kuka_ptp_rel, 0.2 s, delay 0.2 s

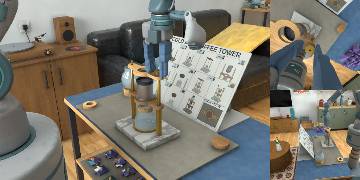R joints -1 20 113 0 47 165, 509 11 257, 0 0 -100, 28 -96 0, 35. Torso joints 202. Base. Camera 44 -644 542, 45 80 -39, 86 -50 -4

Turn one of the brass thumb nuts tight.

PTP_REL {A1 0.06, A2 -0.05, A3 0.05, A4 0.00, A5 0.00, A6 -0.06}
